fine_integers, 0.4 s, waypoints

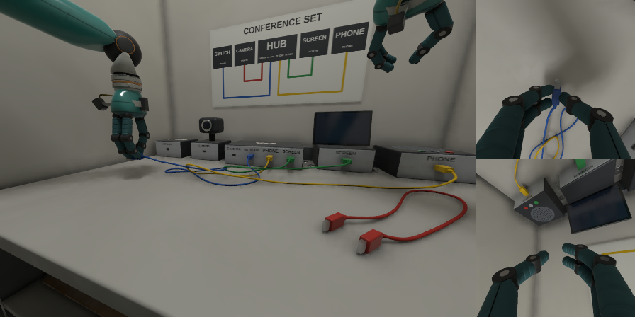R 682 13 1120, 77 -13 -63, 17 99 0, 20, tips 0 -19 145, 12 18 147, -12 18 147. L 328 514 915, -1 1 -100, 80 59 0, 7, tips 0 13 146, 12 -10 147, -12 -12 147. Base. Head 38 12. Camera 172 57 983, 77 60 -21, 62 -79 0
68190,1321,112046,1913,22407,-892,1977,0,-1888,14513,1151,1815,14692,-1152,1784,14677,32762,51423,91473,-14114,-27951,-55,721,0,1318,14561,1152,-1049,14693,-1151,-1175,14684,0,0,0,6636,2110

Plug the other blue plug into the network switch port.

68205,1324,112044,1917,22408,-897,1999,0,-1895,14484,1152,1793,14667,-1152,1750,14654,32286,53830,87952,-17773,-25701,-74,0,0,-718,13616,1152,514,13966,-1152,412,14023,-12,11,1,6634,2110
